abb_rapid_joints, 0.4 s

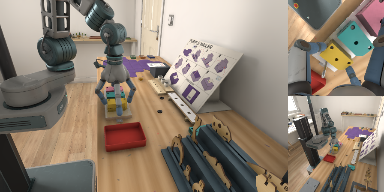R joints -49 85 3 131 0 46 -37, 396 -40 856, 0 0 -100, 100 2 0, 81, tips 0 -46 157, 126 0 136, 0 54 158, -126 0 136. Torso joints 519. Base. Camera 357 -639 1186, 23 86 -46, 97 -23 5
MoveAbsJ [-49.4,85.5,3.3,130.6,0.1,46.0,-37.0], vmax, fine, tool0;
g_MoveTo 80.6;
Set_thumb [0.0,-45.8,156.9];
Set_index [126.2,0.0,135.9];
Set_middle [0.0,53.8,158.5];
Set_ring [-126.2,0.0,135.7];
Set_torso [518.6];
Set_base [0.0,0.0,0.0];

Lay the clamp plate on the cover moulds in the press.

MoveAbsJ [-49.1,85.1,-0.2,128.7,0.2,51.5,-37.0], vmax, fine, tool0;
g_MoveTo 93.6;
Set_thumb [0.0,-55.9,156.9];
Set_index [124.2,0.0,138.0];
Set_middle [0.0,56.5,157.5];
Set_ring [-124.2,0.0,137.7];
Set_base [-0.1,0.0,0.0];
